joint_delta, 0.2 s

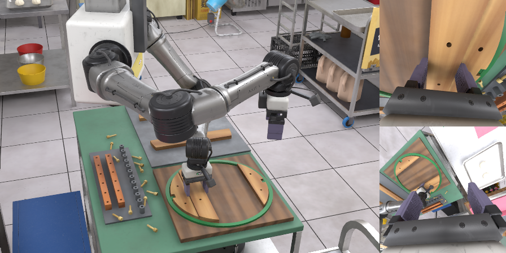R joints 97 55 -87 98 95 -98 44, 533 -320 1281, 0 0 -100, 0 -100 0, 94. L joints 42 0 -91 89 42 -89 22, 309 -124 891, 0 1 -100, -93 -38 0, 57. Torso joints 594. Base. Camera 413 -1538 1982, -8 86 -51, 99 10 1

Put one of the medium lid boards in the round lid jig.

R499500500500500501500500 L498499499499499501501490 B500500500
